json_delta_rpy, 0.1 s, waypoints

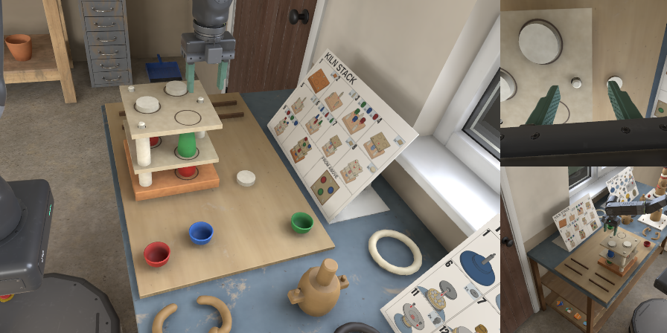R 543 175 254, -1 0 -100, 99 16 -1, 63. Base. Camera 386 -615 724, 27 70 -66, 96 -25 13

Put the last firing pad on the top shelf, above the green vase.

{"arm": {"position": {"x": 42.3, "y": -34.1, "z": -5.7}, "rotation": {"roll": -0.2, "pitch": -0.4, "yaw": 0.5}, "grip": 0.60}, "base": {"forward": 0.4, "left": -0.5, "turn_left": 0.0}}
